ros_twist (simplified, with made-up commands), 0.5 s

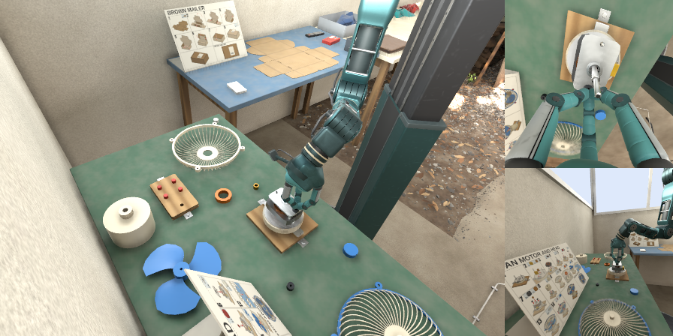R 226 313 904, -1 2 -100, -89 -46 0, 0, tips 0 -7 152, 6 3 152, -5 3 152. Base. Camera 342 790 1479, 2 -72 -69, -100 -7 5

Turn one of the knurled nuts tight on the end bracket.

twist: {linear: {x: 0.001, y: 0.005, z: 0.025}, angular: {x: -0.01, y: 0.01, z: -1.04}}
gripper: {position: 0.008}
thumb: {thumb_x: 0.000, thumb_y: 0.001, thumb_z: 0.000}
index: {index_x: 0.000, index_y: 0.000, index_z: 0.000}
middle: {middle_x: -0.002, middle_y: 0.000, middle_z: 0.000}
cmd_vel: {linear: {x: 0.000, y: 0.000}, angular: {z: 0.000}}
